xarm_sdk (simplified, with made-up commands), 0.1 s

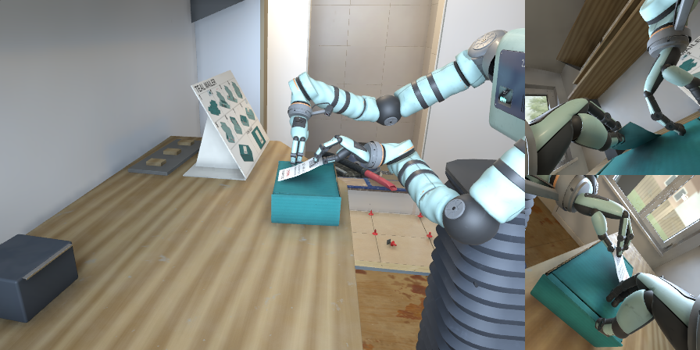R 549 -93 81, 7 2 -100, 6 100 2, 29, tips 13 18 104, 18 59 105, 4 60 105. L 496 -1 116, 86 11 -50, -45 -33 -83, 0, tips 14 -33 105, 22 -39 104, 4 -45 105. Base. Camera 503 919 416, 13 -93 -35, -99 -14 0
right.set_servo_cartesian([549.5, -92.9, 81.1, 178.9, 3.8, 176.8])
right.set_gripper_position(307)
right.move_thumb(12.8, 18.1, 104.3)
right.move_index(17.6, 59.4, 105.0)
right.move_middle(3.7, 60.3, 105.0)
left.set_servo_cartesian([496.2, -1.4, 116.2, -121.0, -13.3, -74.8])
left.set_gripper_position(0)
left.move_thumb(13.8, -33.3, 104.8)
left.move_index(21.6, -38.8, 104.5)
left.move_middle(4.1, -44.9, 104.8)
base.move(0.0, 0.0, 0.0)

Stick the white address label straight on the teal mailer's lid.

right.set_servo_cartesian([549.7, -93.7, 77.0, 179.4, 3.8, 176.8])
right.set_gripper_position(312)
right.move_thumb(13.0, 18.2, 104.3)
right.move_index(17.6, 61.5, 105.9)
right.move_middle(3.7, 60.5, 105.1)
left.set_servo_cartesian([499.1, -1.5, 119.2, -121.0, -13.3, -74.8])
left.move_thumb(18.5, -49.4, 98.7)
left.move_index(16.4, -30.4, 100.6)
left.move_middle(4.1, -39.2, 102.1)
base.move(0.0, -0.2, 0.0)
